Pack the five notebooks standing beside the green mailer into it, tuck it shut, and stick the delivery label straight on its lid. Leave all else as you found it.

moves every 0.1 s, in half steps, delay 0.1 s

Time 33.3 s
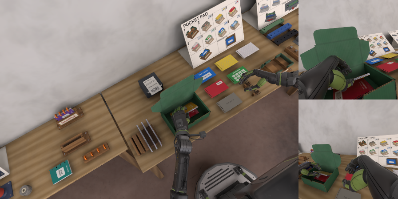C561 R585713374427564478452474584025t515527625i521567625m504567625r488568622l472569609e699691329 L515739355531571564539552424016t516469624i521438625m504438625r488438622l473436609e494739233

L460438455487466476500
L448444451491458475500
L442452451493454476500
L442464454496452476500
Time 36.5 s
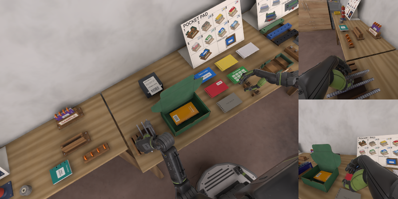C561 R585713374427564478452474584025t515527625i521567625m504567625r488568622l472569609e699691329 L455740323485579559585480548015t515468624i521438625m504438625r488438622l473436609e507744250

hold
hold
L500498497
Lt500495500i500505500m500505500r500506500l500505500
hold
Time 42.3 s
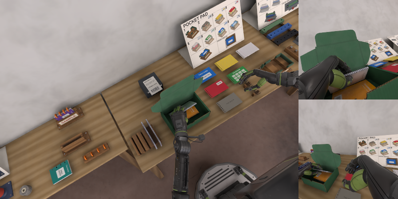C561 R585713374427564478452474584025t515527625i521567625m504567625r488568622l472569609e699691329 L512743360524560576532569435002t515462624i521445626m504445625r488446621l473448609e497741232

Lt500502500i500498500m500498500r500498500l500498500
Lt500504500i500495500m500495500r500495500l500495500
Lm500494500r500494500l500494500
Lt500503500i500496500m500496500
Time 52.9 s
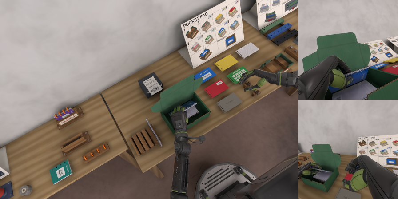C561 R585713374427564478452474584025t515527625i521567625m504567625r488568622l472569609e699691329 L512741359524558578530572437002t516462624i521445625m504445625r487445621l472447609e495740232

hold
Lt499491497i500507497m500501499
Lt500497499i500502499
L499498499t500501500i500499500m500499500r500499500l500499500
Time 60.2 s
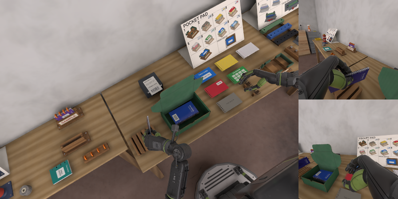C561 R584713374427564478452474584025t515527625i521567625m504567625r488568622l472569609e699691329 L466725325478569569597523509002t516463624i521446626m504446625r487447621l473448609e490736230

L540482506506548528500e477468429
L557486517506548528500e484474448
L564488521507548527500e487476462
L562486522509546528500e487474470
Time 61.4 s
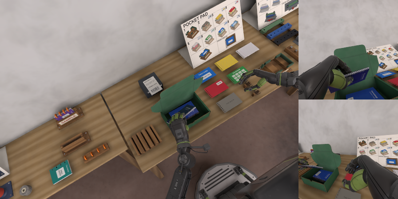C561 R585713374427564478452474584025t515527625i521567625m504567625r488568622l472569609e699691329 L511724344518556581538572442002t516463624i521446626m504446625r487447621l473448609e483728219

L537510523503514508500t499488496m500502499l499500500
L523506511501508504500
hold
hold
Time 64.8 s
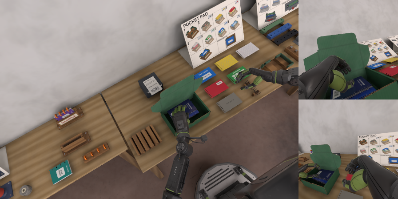C561 R580713377426563474452479585025t515527625i521567625m504567625r488567622l472569609e694699331 L514738355526563573534564432024t515473624i521433625m504434625r487433621l472431609e485731232

R452504531484500501500 L507430487480494494500e449438531
R446504534484500501500 L506412494480488506500e463446551
R444502537483500503500 L504398501483480517500e476452572
R444502537483498503500 L504394507486476525500e492456593
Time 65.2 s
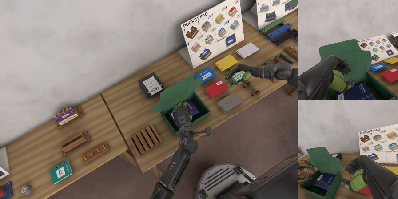C561 R568715384426558466452489587025t515527625i521567625m504567625r488567622l472569609e680710339 L515722354520573565539554426024t515473624i521433625m504434625r487433621l472431609e474719239

R444506534486498503500 L500396514485476527500e502452606
R442508533486500503500 L494398523485478521500e509442607
R446508531490502501500 L489404534484484513500
R452508528494502500500 L482410547482492501500
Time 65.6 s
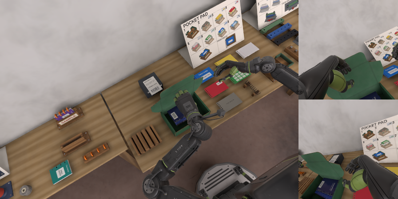C561 R555716392425551459451498587025t515527625i521567625m504567625r488568622l472569609e664715346 L514701358496582557542553427024t515473624i521433625m504434625r487433621l472431609e474707261

R459510521496500501500 L475428554483498494500
R465508516 L472452557487500493500
R473506510 L475476548493500496500
R482502507 L480490534
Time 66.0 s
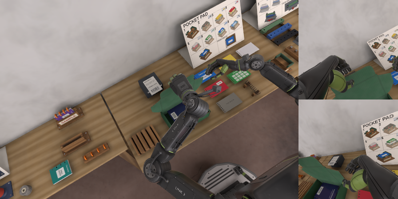C561 R546719397425550457450500587025t515527625i521567625m504567625r488568622l472569609e653716350 L509688370497588547545543421024t515473624i521433625m504434625r487433621l472431609e477695276

R490500504 L486500517
L494500506
hold
L500498497
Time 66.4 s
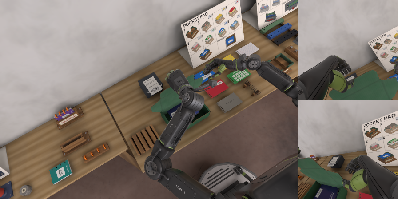C561 R545719398425550457451500587025t515527625i521567625m504567625r488567622l472569609e650716350 L506688374498588547545543421024t515473624i521433625m504434625r487433621l472431609e478694278

hold
R494498494 L500502497500500500500
R482500487504498499500 L500508497499502501500
R465500476508494500500 L497516497500504503500
R450502468510494501500 L497520497500506503500
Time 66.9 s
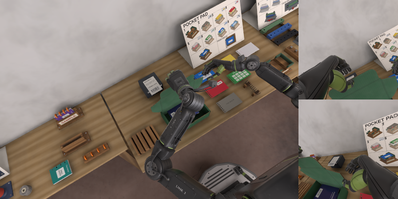C561 R542720397425551458450498586025t515527625i521567625m504567625r488568622l472569609e649716350 L506689374497589546544543421024t515473624i521433625m504434625r487433621l472431609e478694278

R440502463510494501500 L497524497500506503500
R439504462507496501500 L497522497500508503500e493508487
R450506468 L497520497500506503500e493504487
R465504476 L499514499500504503500
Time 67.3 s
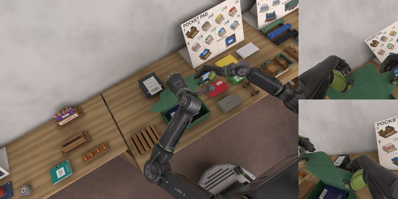C561 R529721389426553458446493584025t515527625i521567625m504567625r488567622l472569609e641719350 L506695374498589546539543418024t515473624i521433625m504434625r487433621l472431609e477697275

R480498486 L501508499
L501504499500502500500
R500498497
hold
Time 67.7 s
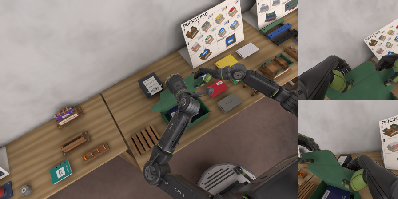C561 R525722387426553458447493584025t515527625i521567625m504567625r488567622l472569609e638720350 L506697374498589546537544418024t515473624i521433625m504434625r487433621l472431609e476697273

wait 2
Rt500506500i500495500m500495500r500495500l500495500 Lt500495500i500503500m500505500r500504501l500505500
hold
Rt500506500i500495500r500494500l500494500 Lt500495500i500503500m500505500r500504500l500505500
Rt500505500i500494500m500495500r500494500l500494500 Lt500496500i500504500m500505500r500506500l500505500
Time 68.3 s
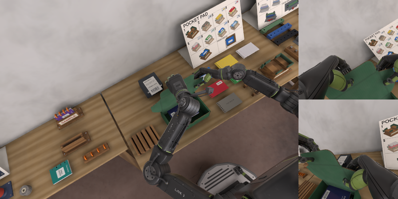C561 R525722387426553458447493584016t515531625i521563625m504562625r488563622l472565610e638720350 L506697374498589546537544418017t515469624i521436625m504438625r487436622l472436609e476697273

Rt500505500i500495500m500495500r500495500l500494500 Lt500496500m500505500r500506500l500505500
Rt500505500i500494500m500495500r500494500l500494500 Lt500496500i500504500m500505500r500505500l500505500
Rt500505500i500494500m500495500r500494500l500494500 Lt500496500i500504500m500505500r500506500l500505500
Rt500505500i500494500m500495500r500494500l500494500 Lt500496500i500504500m500505500r500506500l500505500
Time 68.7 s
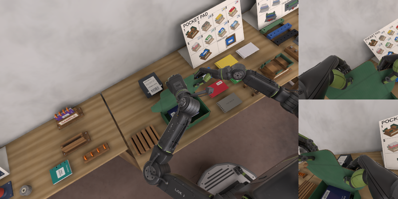C561 R525722387426553458447493584005t515537625i521556626m504557625r488557622l472558610e638720350 L506697374498589546537544418008t515464624i521440625m504444625r487443622l472441609e476697273

Rt500506500i500495500m500495500r500495500 Lt500496500i500504500m500505500r500506500l500505500
Rt501506498i500496498m500499499r500495500l501495500 Lt500495500i500504500
Rt502517493i499491496m500498498 Lt499500500i500504501m500500499
Rt503527487i499486493m500496496r501496498 Lt500498499i500502500m500502499r500502499
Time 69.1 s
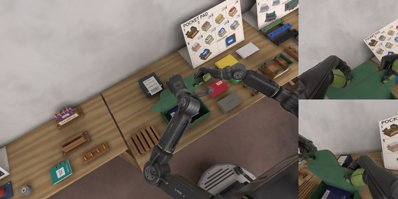C561 R526722387426553458447493584000t515539625i521554626m504553625r487551622l472552610e638720350 L506697374498589546537544418001t515462625i521444625m504448626r487449622l472446609e476697273

Rt503529486i498484493m500494497r501495497 Lt501487496i499505498m501505498r500503499
Lt502477491i499509495m501507497l501501500
Ri499483493 L501498496501500501500t503470486i499513493m501509495r501504498l501502499
R501498499501500499500i503483493r501496498 L503498494504500504500r501505498
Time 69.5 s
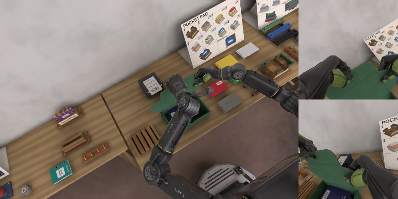C561 R525722387426553458446492584000t515541624i516553625m503553624r487550622l473550610e638720350 L506697374498589546536544418000t516460624i521445625m504448626r487449622l472447609e476697273

L504498493510498507500t503473487i499514494
L507498490518498510500
R500492494t498528487m501497499r500498499 L507502487524500513500
L510504484528500517500
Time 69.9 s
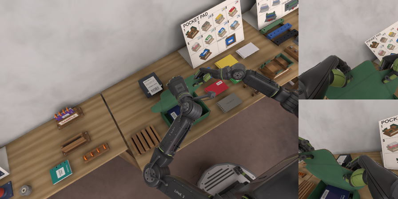C561 R526722387427554458447493584000t519540625i528552626m504551624r488549621l473550610e638719350 L506697373493584554534553422000t516459624i522445625m504448625r487450622l472447609e476700271

L511508483531500520500
Rt498528486i491484492r501497499 L510510484534500520500
L510512484534498520500
Ri491483491r501496498 L511512486534498520500e511546469
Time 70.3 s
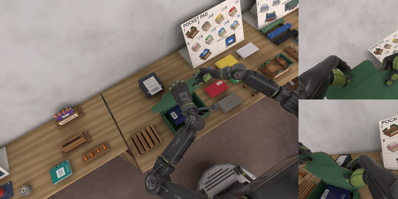C561 R526722387427554458447493584000t518540625i529552625m504552624r488550622l473550610e638719350 L508697370483567572525574437000t516459624i522444625m504448625r487450622l472446609e476708264

L511514486534500520500t501474488i498516493m500509496r502505498
L508514486533500518500
L508516486531498517500
Rt501527487i498483492m500495497 L508522486527498515500
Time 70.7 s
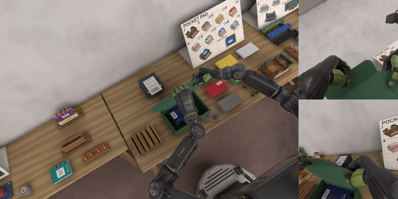C561 R525722387427554458446492584000t515541624i522553625m504553625r488551622l473550610e638720350 L509699368475545586514589457000t517459624i522443625m503448626r488450622l472446609e479718257

L508526486521500513500
Ri500484493 L507530487517500508500
Rt504527487i503485494 L506536489514498506500t500476489i498517493m502510495r500506497l501503499
L504540493511498506500
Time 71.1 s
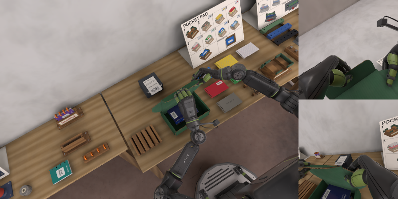C561 R526722387427554458446492584000t514541624i522553626m504553624r488551622l473550610e638720350 L511702365472529592505596471000t516457624i522444625m503447626r488449623l473446609e483726251

Ri496483492 L501542496509500506500e510516487
L499540499507500504500
L499534499506500503500i497514494m500511494r502507497l499499500
Rt504526488i503484493 L499522501
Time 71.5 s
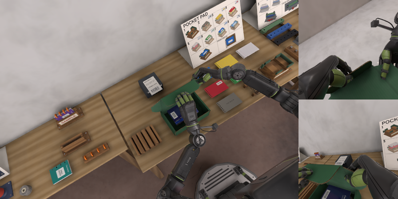C561 R525722387426553458446492584000t513541624i517553625m504553624r488551622l473550610e638720350 L512708364471521593501598479000t516459624i523447625m505448626r487449622l473449608e485730248

L499512501t501473488i497511495
hold
Ri499482492
L499506499500498497500t501479491i500508497m501508496r501505498
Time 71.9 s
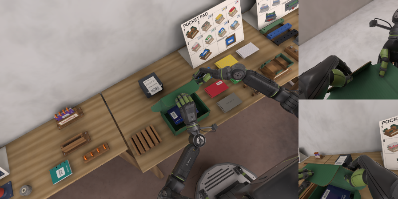C561 R525722387426553458447492584000t515541624i522554626m504553624r488551622l473550610e638720350 L512709364470519594500598480000t515460625i520447624m504448626r487449622l472448608e486730248

L500506497503496489500t500493498i501503499m500503499r500502499
L500506494504494479500t500501500i501499500m500499500r500499500l500499500
L501512496t500503500i500497500m500497500r500497500l500497500
L500516497499498493500t500504499i500495500m500496499r500496500l500494500
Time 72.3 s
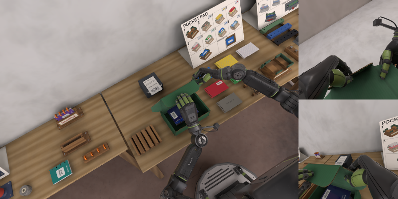C561 R525722387427553458446492584000t514541624i517553625m504553624r488551622l473550610e638720350 L512710363470520593509598482001t515462625i521446624m503446626r487446623l473447608e489733248

L499520499497500494500t500513499i500486500m500489499r500487498l499489501
L499524499496500496500t500511499i500483500m501488499r500487498
L499526501494500497500t500507500i500484500m501489498r501490498l500491501
L496526504493500496500i500496500r502494498l501494500
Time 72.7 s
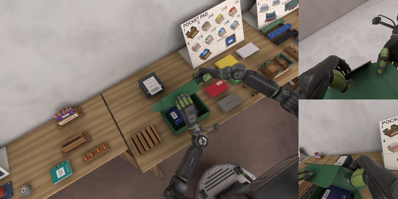C561 R525722387426553458446492584000t514541624i517553625m504553624r488551622l473550610e638720350 L512714363470522593511597480026t515473624i521431625m504431626r487432622l472436609e490734247

L494526506493500496500i500505501l500496500
L493522510494500494500m500502499r501501499l500497500
L493520513494500494500i500506500m500505500r500501500l500499500
L492516511493500496500i500505500m500507500r499504501
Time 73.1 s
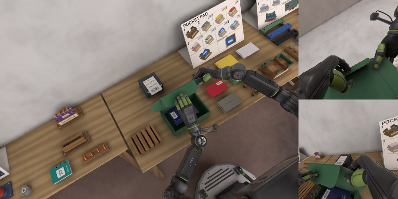C561 R525722387426553458447492584000t514541624i517554625m504553624r488550622l473550610e638720350 L511718365471526592514596477030t515473624i521431626m504426624r489428620l472431609e491734247

L493514510494500497500i501504499m500508500r499505501
L493512510494500497500m500509500
L496510507i500499500m500510499
L496506504m500510499
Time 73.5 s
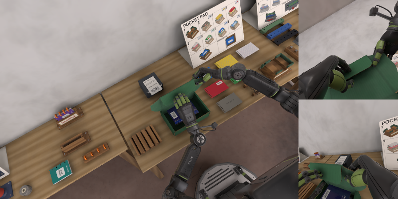C561 R525722387426553458447492584000t514541624i517554625m504553624r488550621l473550610e638720350 L510720367471530591515595474025t515473624i521435625m505430626r488433621l473431609e491734248

hold
Rt503526488i503481491m500496498
L500504500
Lm499502499
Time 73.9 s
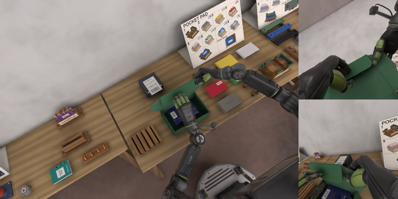C561 R525722387426553458447492584000t514541624i518554626m504553624r488550621l473550610e638720350 L510721367471530591515595473023t515473624i521434625m505436625r488433621l473431609e491734249

Rt502520492i501485494m501497499r500497499 L500502497
Rt500507498i500495499m500499500r500499500 L506498486m499500500e494496494
Rt500499500i499501500m500501500r500501500l500501500 L511494472
Rt499497500i499503500m500503500r500504500l500504500 L520486452m500499501
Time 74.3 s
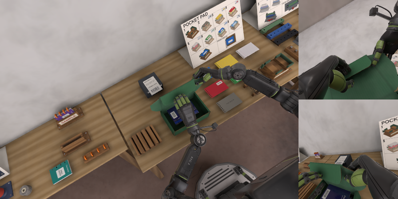C561 R526722387427553458447492584000t514540624i519555626m504553625r487550622l473550610e638720350 L511720365471531591516595473023t515473624i521434625m504436625r488433621l473431609e490734248

Rt500496499i499507500m500505499r500504500l500505500 L522480435497500497500m500499500
Rt500487499i500515500m500513500r501513500l500518500 L514476429487500490500e481492456
Ri501511499m500511501r501510499 L501474434477500483500m500499500e469478463
Rt501491500i502505499r500508499l499511500 L483476452467502476500m500498500e458462478
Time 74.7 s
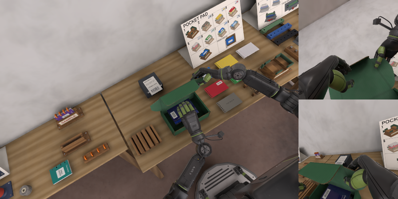C561 R526722387427553458446492584016t514532624i518565626m504562624r488559622l473561610e638720350 L514717351473538588521592466024t515473624i521434625m504435625r488433621l473431609e488734239

R501498501t501497501r499506500l500504499 L467480473460504469500e448448493
R507500504499500501500 L462484482457504466500e445438502
R514500508 L462486482456504468500
R518498510499500501500i501500500 L463486480456506468500
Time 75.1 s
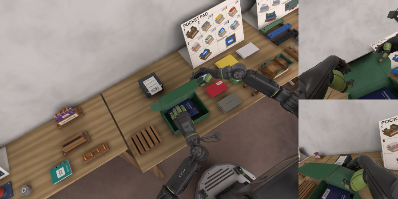C561 R526722388426553458446493584025t515527625i520567625m504567625r487567621l473569609e638720350 L507715345487568573538571440025t515473624i521434625m503433625r488433621l473431609e477723237

R518498510499500501500 L462486479457506466500
R518498510496502501500 L460486480457504466500
R518498510 L460490483457504466500
R518500510497500500500 L449494489463506461500
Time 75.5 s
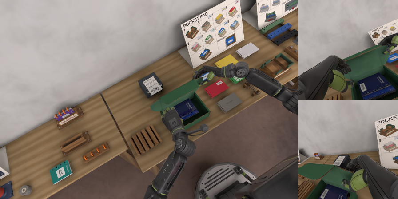C561 R530722390426551457447494585025t515527625i521567625m504567625r487567621l473569609e640719350 L499713340509588546548537421025t515473624i521434625m503433625r488433621l473431609e468708236

R518500510497500500500 L436498499474508455500
R517498511497500503500 L422506513491508452500
R516498510 L414514521506506449500
L411520527515504448500
